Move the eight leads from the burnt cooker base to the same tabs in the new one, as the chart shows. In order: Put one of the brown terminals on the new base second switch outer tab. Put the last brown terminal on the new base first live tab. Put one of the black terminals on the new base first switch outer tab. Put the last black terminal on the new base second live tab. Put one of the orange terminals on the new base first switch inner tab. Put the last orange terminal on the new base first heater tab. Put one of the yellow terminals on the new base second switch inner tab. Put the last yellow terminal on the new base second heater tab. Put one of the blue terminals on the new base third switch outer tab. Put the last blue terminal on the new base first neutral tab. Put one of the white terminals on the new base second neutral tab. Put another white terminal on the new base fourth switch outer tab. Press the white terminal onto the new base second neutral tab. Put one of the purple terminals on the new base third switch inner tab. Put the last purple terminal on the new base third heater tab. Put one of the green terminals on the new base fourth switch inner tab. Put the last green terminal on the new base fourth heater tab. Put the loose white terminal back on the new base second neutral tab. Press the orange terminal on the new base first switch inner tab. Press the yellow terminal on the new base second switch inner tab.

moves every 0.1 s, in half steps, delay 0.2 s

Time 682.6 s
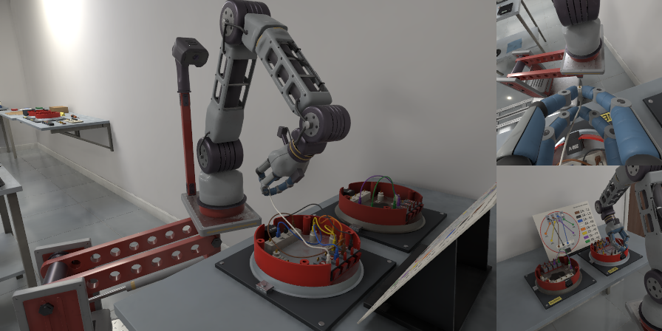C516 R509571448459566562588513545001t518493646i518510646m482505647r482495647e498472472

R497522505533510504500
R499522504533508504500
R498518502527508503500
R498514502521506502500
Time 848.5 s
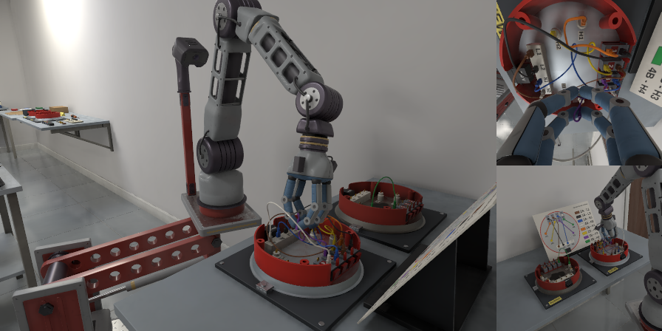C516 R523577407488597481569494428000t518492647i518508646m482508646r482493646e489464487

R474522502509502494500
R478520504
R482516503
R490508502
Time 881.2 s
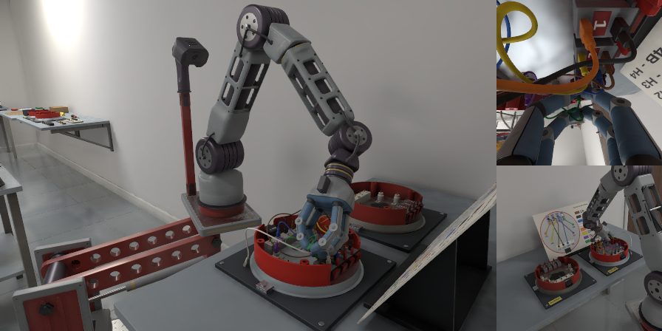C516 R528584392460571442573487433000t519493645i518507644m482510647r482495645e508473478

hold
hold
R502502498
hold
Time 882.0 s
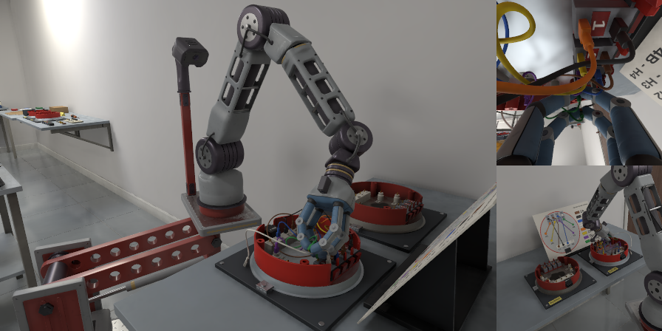C516 R528584392460571442573487433000t519492646i518507644m482510647r482495645e508473478

R500512500
R500514498
R500516498
hold
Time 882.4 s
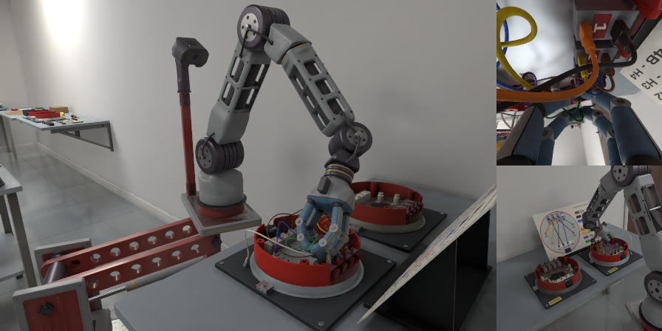C516 R528584392460571442573487433000t518493645i518507644m482510647r482495645e508473478

hold
hold
hold
hold
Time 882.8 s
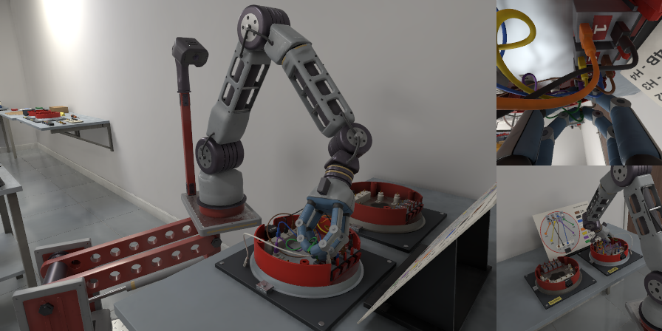C516 R528585392460571442573486433000t518493645i518507644m482510647r482495645e508473478

hold
hold
hold
hold
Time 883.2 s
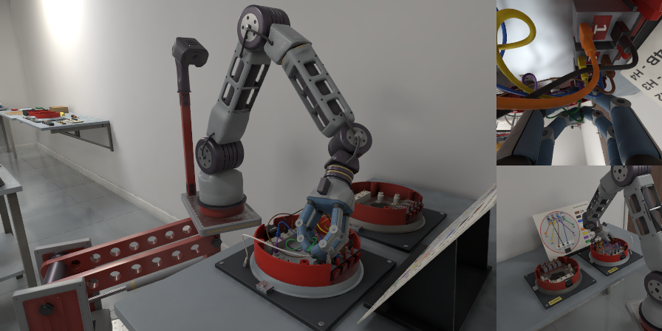C516 R528585392460571442573486433000t518493645i518507644m482510647r482495645e508473478

R500506500
R502500500
hold
hold
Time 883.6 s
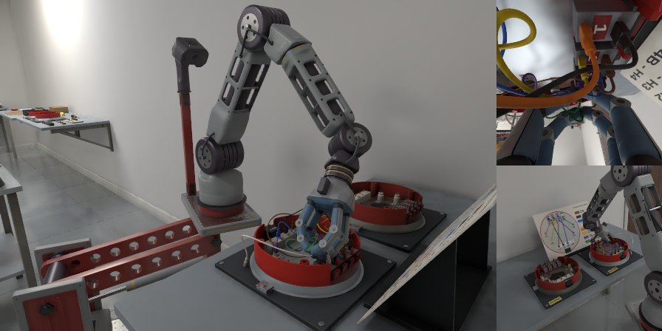C516 R528584392460571442573487433000t518493645i518507644m482510647r482495645e508473478

Rt500520488i500469480
Rt500487499i500507499m500470482r500527483
Rt500485498i500508499
R500502500t500486498i500508499
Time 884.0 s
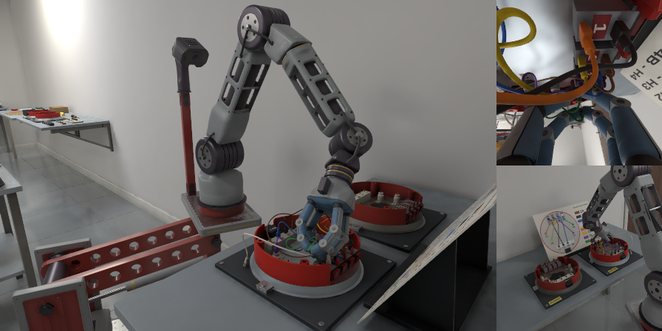C516 R528584392460571442573487433000t518492645i518507644m482510647r482495645e508473478

Rt500493501i500509500
Rt500503502i500510502
R500500500t500507502i500510505m500479490r500518491
hold
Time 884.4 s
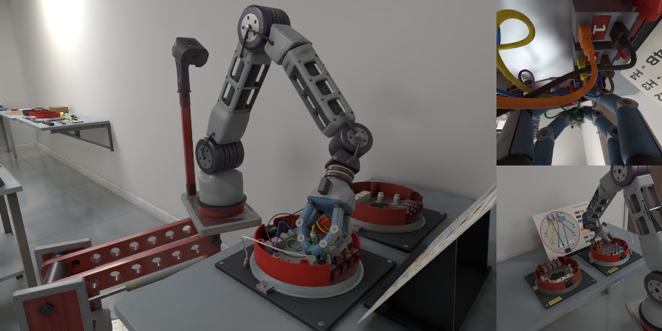C516 R529584392460571442573487433019t518478644i518513642m482510647r482495645e508473478

Rt500505500i500498503
Ri500496502
Ri500495502
R500502498500500500500i500496501
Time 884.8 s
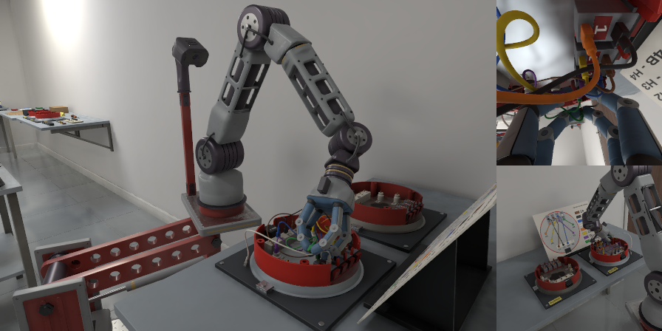C516 R529584392460571442573487433013t518485645i518514645m482511647r482494645e508473478

R500500500500498500500i500498499
R502498500496492501500i500502498
R502494500494484499500
R500494500496486499500
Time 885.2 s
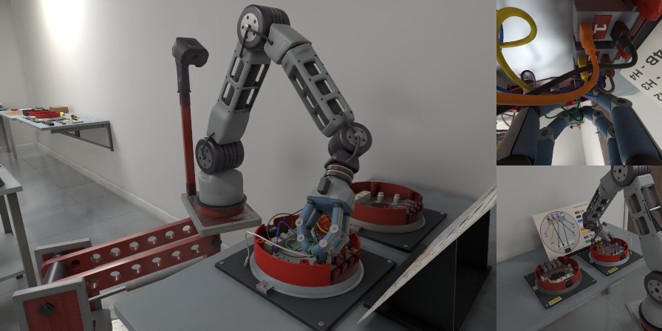C516 R529584392461571441574486434008t518486645i518510646m482511647r482494645e508473478

R500498500
hold
hold
hold
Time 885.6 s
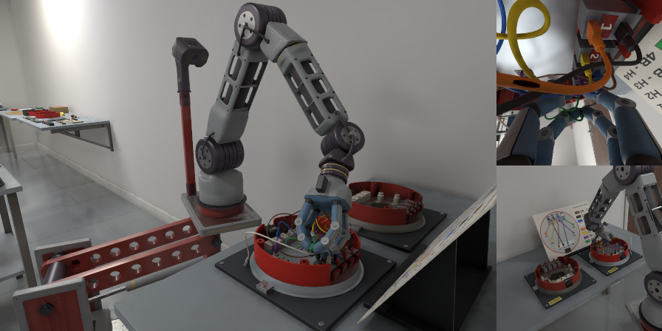C516 R529583392466570437579484440010t518486645i518512644m482511647r482494645e506471480

hold
hold
hold
R500498500
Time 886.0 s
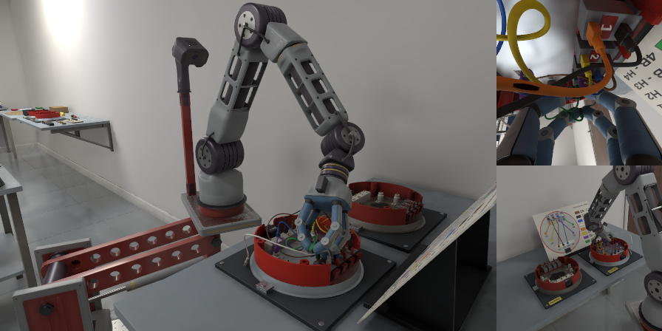C516 R529583392466570437579484440010t518486645i518512644m482511647r482494645e506471480

hold
hold
R500500500
hold
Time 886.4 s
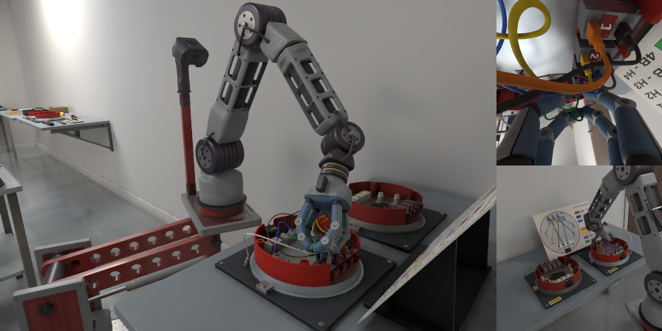C516 R529583392466570437579484440010t518486645i518512644m482511647r482494645e506471480

hold
Rt501506502i500495502
hold
Rt500505501i500496502
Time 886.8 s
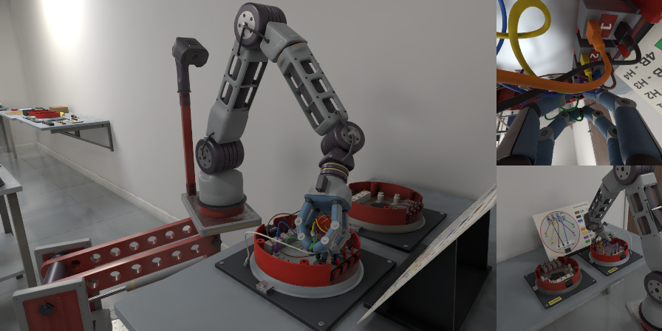C516 R529583392466570437579484440010t518486645i518512644m482511647r482494645e506471480

Rt500506499
Rt500508498i500498500
Rt500510496i500496499
hold
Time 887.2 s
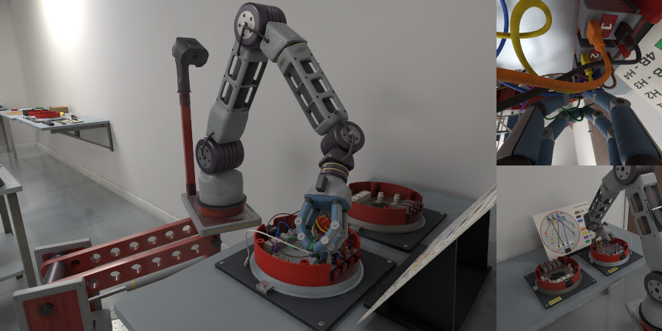C516 R529583392466570437579484440004t518490648i518510647m482511647r482494645e506471480

hold
Rt500500499i500496499
Rt501500499i500494497
Rt501500498i500492496
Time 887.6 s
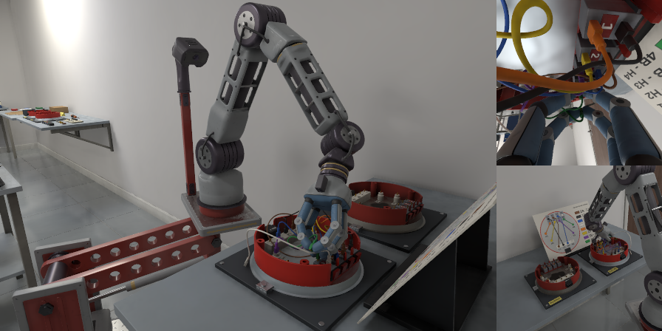C516 R529583392466570437579485440002t518492647i518511648m482511647r482494645e506471480

Rt501502498i500491495
Rt500505498i500494498m500492497r500505498
Rt500517493i500479490m500476488r500519490
Rt499527485i500467478m500463476r500532478
